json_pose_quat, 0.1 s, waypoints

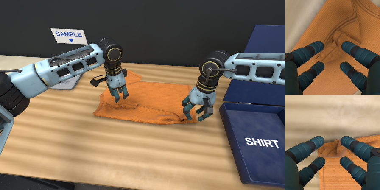R 454 -163 905, -10 0 -100, -1 100 0, 23, tips 19 -20 131, 19 20 131, -19 19 131, -19 -20 131. L 523 154 904, -1 0 -100, 81 59 0, 25, tips 19 21 131, 19 -21 131, -19 -21 131, -19 20 131. Base. Head 6 49. Camera 132 8 1366, 65 7 -75, 10 -100 0
{"right": {"position": [0.454, -0.163, 0.905], "rotation": [0.049, 0.003, -0.999, -0.001], "gripper": 0.023, "thumb": [0.019, -0.020, 0.131], "index": [0.019, 0.020, 0.131], "middle": [-0.019, 0.019, 0.131], "ring": [-0.019, -0.020, 0.131]}, "left": {"position": [0.523, 0.154, 0.904], "rotation": [0.003, -0.454, -0.891, -0.001], "gripper": 0.025, "thumb": [0.019, 0.021, 0.131], "index": [0.019, -0.021, 0.131], "middle": [-0.019, -0.021, 0.131], "ring": [-0.019, 0.020, 0.131]}, "base": [0.000, 0.000, 0.000], "head": [0.100, 0.850]}

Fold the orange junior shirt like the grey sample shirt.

{"right": {"position": [0.436, -0.157, 0.894], "rotation": [0.067, 0.003, -0.998, 0.000], "gripper": 0.024, "middle": [-0.019, 0.020, 0.131]}, "left": {"position": [0.522, 0.149, 0.885], "rotation": [0.002, -0.574, -0.819, 0.001], "ring": [-0.019, 0.021, 0.131]}, "base": [0.000, 0.001, 0.001], "head": [0.101, 0.851]}
